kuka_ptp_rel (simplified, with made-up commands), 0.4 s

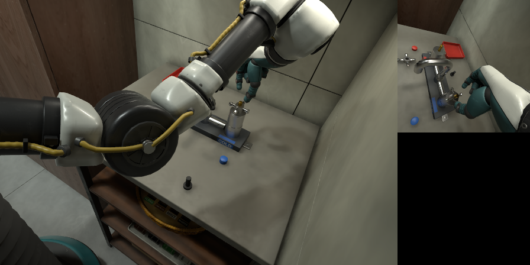R joints 57 37 62 55 -98 -48, 578 -463 173, 0 1 -100, 77 64 0, 21, tips 15 22 124, 15 72 125, 6 43 74, -10 41 65, -21 39 59. Torso joints 353. Base. Camera 73 -540 500, 68 23 -70, 43 -90 11

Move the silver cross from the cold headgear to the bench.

PTP_REL {A1 0.60, A2 -1.17, A3 -3.06, A4 -1.42, A5 1.76, A6 -1.93}
